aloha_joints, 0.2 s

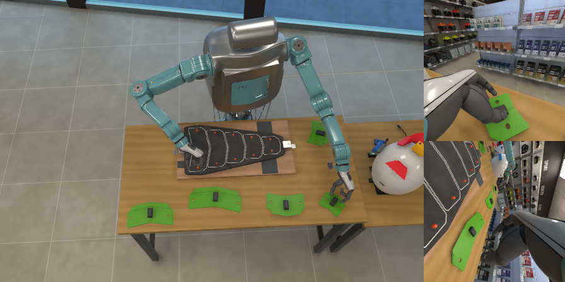R joints -9 73 15 121 80 -44 -50, 468 -370 1007, 55 -17 -82, 43 90 10, 30, tips 15 16 124, 15 77 125, 6 44 74. L joints 59 16 -26 47 27 -43 56, 747 250 912, 35 -50 -80, -82 -57 0, 24, tips 15 -20 124, 16 -74 125, 6 -43 74. Torso joints 323. Base. Camera 1196 -440 2601, -47 10 -88, 25 97 -2
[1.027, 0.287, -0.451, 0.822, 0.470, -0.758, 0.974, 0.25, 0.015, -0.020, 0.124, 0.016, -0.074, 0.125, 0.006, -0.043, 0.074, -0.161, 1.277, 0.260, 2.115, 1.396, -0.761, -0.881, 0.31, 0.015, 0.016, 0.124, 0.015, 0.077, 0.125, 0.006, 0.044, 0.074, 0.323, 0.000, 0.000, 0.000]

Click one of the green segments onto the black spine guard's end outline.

[1.033, 0.250, -0.452, 0.690, 0.483, -0.647, 0.927, 0.22, 0.015, -0.025, 0.123, 0.016, -0.070, 0.124, 0.006, -0.043, 0.074, -0.162, 1.276, 0.263, 2.116, 1.396, -0.762, -0.880, 0.31, 0.015, 0.016, 0.125, 0.015, 0.077, 0.125, 0.006, 0.044, 0.074, 0.323, 0.000, 0.000, 0.000]
